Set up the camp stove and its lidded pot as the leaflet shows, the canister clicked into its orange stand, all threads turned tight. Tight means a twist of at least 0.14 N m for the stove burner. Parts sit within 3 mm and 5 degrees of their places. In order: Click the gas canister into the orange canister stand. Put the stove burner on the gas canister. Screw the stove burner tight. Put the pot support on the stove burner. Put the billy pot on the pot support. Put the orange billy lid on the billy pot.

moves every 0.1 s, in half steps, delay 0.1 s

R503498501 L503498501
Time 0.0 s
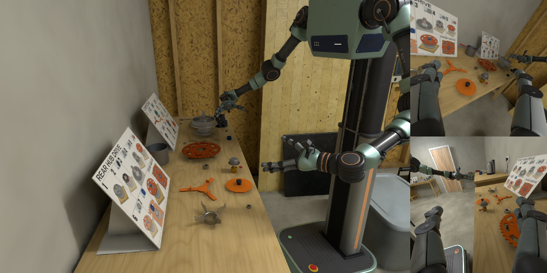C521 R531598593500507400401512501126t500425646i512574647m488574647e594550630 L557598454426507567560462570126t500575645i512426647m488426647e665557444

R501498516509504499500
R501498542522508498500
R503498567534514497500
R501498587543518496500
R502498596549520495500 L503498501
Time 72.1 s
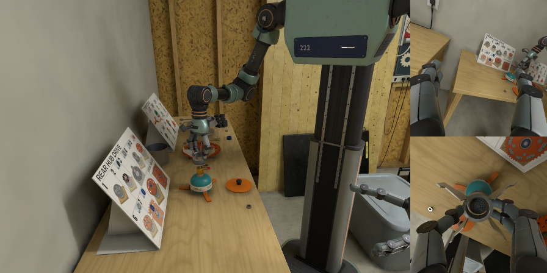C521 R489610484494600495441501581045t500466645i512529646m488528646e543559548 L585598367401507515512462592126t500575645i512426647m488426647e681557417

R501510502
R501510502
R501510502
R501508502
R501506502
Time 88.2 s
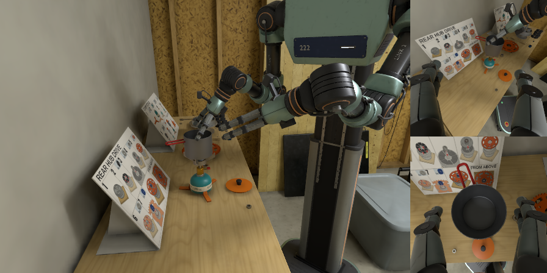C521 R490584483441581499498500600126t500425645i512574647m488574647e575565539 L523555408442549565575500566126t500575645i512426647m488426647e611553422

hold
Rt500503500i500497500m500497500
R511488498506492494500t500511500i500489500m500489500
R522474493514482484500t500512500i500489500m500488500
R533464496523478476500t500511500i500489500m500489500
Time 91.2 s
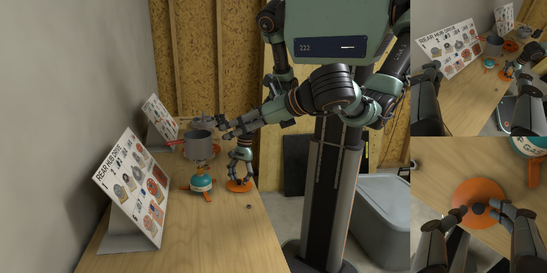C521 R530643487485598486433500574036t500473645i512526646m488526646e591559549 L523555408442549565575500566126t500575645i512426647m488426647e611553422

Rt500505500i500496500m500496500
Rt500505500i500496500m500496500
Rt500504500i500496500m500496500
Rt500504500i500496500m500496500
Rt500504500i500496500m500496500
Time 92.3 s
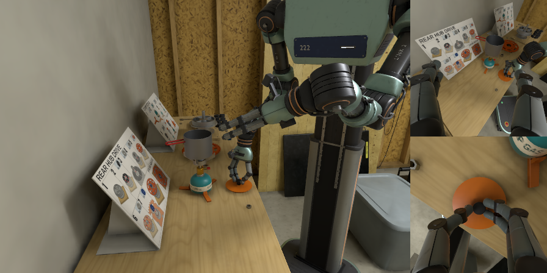C521 R530642487485598486433500574016t500483645i512516646m488516646e591559549 L523555408442549565575500566126t500575645i512426647m488426647e611553422

R501488502t500515494i500490497m500490497
R503464501i500489496m500489496
R502434499500496500500
R502408492500484500500
R497390481500470500500
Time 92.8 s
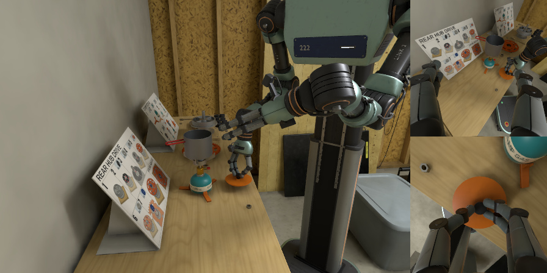C521 R530633486485598486431500572014t500485645i512516646m488515646e593558550 L523555408442549565575500566126t500575645i512426647m488426647e611553422

R493388467500454500500
R485390450500444500500
R474400434500440500500
R464414421500444500500
R449428414502452499500
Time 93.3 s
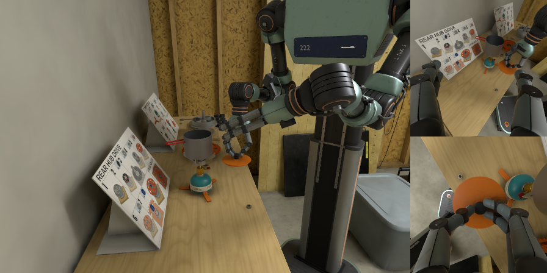C521 R525604474493598480406500534014t500485645i512516646m488515646e587562543 L524555408442549565575500566126t500575645i512426647m488426647e611553422

R436440415502464499500
R423446421500478500500
R411450431500490500500
R403454446498500501500
R394454456498510501500
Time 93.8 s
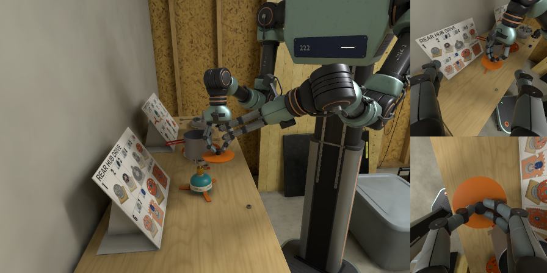C521 R505590453498598480401500511014t500485645i512516646m488515646e560566519 L523555408442549565575500567126t500575645i512426647m488426647e611553422

R392456472500520500500
R392450491498530501500
R402448518498542501500
R428448551498550501500
R480456584498550501500
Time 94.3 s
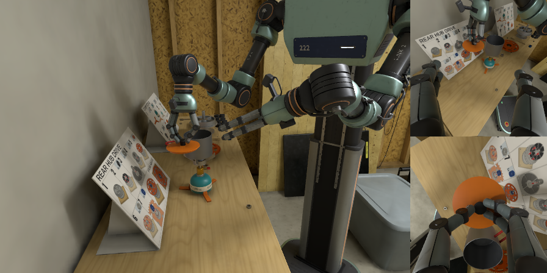C521 R476577451493598481407500537014t500485645i512516646m488515646e531557513 L523555408442549565575500566126t500575645i512426647m488426647e611553422

R527468606498544501500
R556480609501536502500
R568490602501530502500
R565500587500524500500
R563506576499520498500
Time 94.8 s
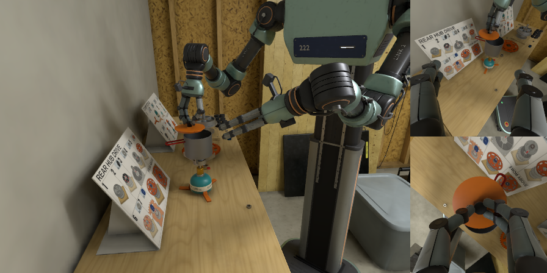C521 R487572479484598485427499569014t500485645i512516646m488515646e524547555 L524555409442549565575500566126t500575645i512426647m488426647e611553422

R550516556501514497500
R536524538501510497500
R521518518
hold
R504498500
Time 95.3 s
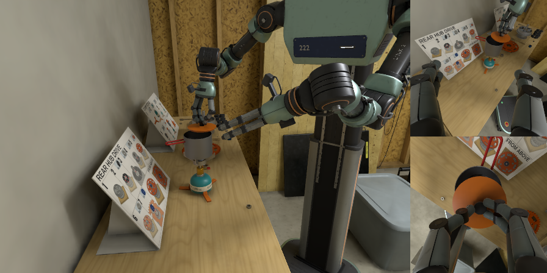C521 R495576488484598486433500574014t500485645i512516646m488515646e523534571 L523555408442549565575500566126t500575645i512426647m488426647e611553422

hold
hold
R500500500
R497500495
R495500492
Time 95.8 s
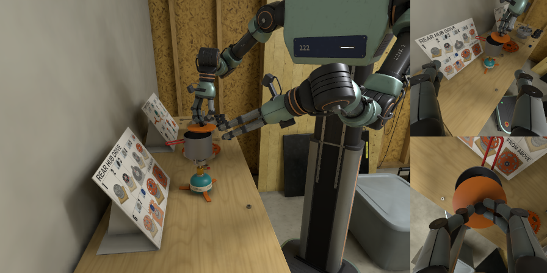C521 R494576488485598486433500574014t500485645i512516646m488515646e523534571 L523555408442549565575500566126t500575645i512426647m488426647e611553422

R495500492503500501500
R496502493
R497502492
R496502493
R496502493
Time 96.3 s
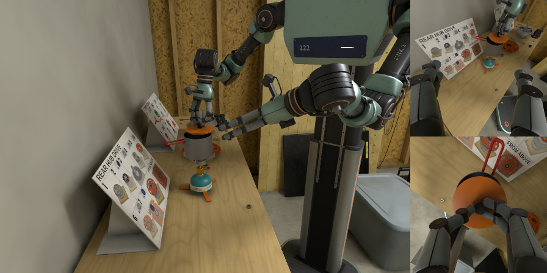C521 R492577485485598487433499574014t500485645i512516646m488515646e526542565 L523555408442549565575500566126t500575645i512426647m488426647e611553422

R497500495503500501500
R498500494
R498502494
R500502496
R499502498
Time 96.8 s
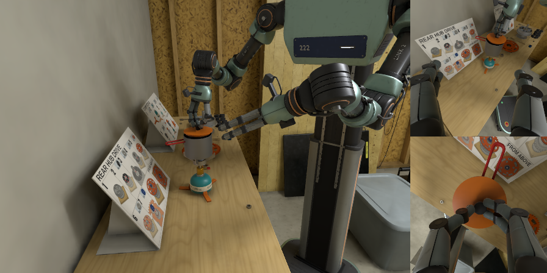C521 R491578483485598489433498574014t500485645i512516646m488515646e528547560 L523555408442549565575500566126t500575645i512426647m488426647e611553422

R501506502
R503508501
R503506501
R503502501
R504502502
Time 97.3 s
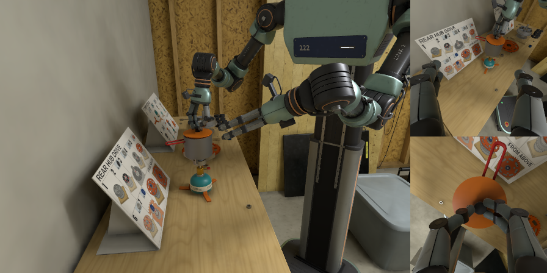C521 R490580483485598488433498574014t500485645i512516646m488515646e530549559 L523555408442549565575500566126t500575645i512426647m488426647e611553422

R506502501
R503502501
R503502501
R503502501
R503502501
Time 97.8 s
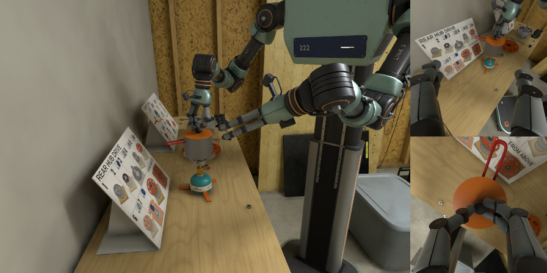C521 R490581483485598488433498574013t500485645i512516646m488515646e530549559 L523555408442549565575500566126t500575645i512426647m488426647e611553422

R503502501
R503498501
Ri500488495
hold
hold
